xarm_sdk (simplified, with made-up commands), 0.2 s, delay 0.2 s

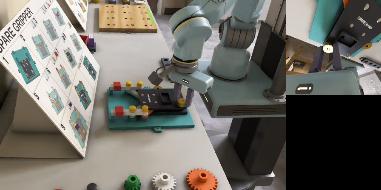R 379 399 903, 1 1 -100, 68 -73 0, 25. Camera 583 1030 1337, -14 -82 -55, -99 12 7
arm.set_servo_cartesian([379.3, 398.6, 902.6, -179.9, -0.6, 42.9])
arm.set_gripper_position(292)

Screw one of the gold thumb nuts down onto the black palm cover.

arm.set_servo_cartesian([378.2, 398.6, 901.7, -179.9, -0.5, 42.3])
arm.set_gripper_position(470)
